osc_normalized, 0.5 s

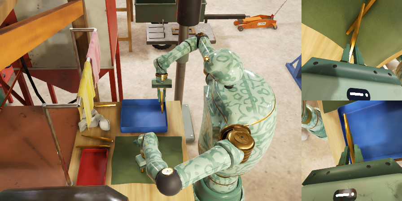R 332 -302 107, -1 42 -91, 100 0 -1, 17. L 406 138 47, -1 -1 -100, -89 -45 1, 13. Base. Camera 403 972 1235, -1 -75 -66, -100 1 0

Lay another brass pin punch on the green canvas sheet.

[0.000, 0.000, 0.000, 0.000, 0.000, 0.000, 0.85, 0.209, -0.336, -0.030, -0.004, -0.002, -0.422, 0.89, 0.000, 0.000, 0.000]
